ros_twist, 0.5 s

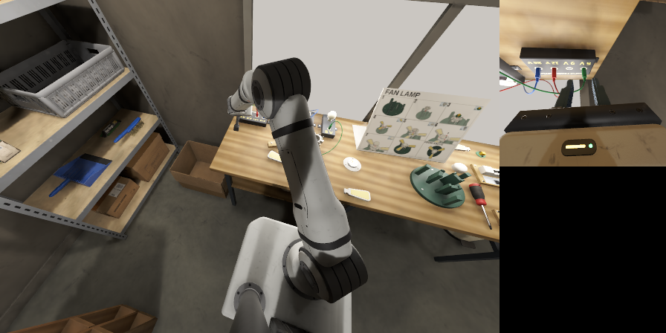R 666 427 104, 67 15 -72, -21 98 0, 33. Base. Camera -10 171 707, 51 16 -85, 30 -95 0

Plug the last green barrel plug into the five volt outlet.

twist: {linear: {x: -0.123, y: -0.030, z: 0.148}, angular: {x: 0.00, y: 0.00, z: 0.00}}
gripper: {position: 0.061}
cmd_vel: {linear: {x: 0.000, y: 0.000}, angular: {z: 0.000}}
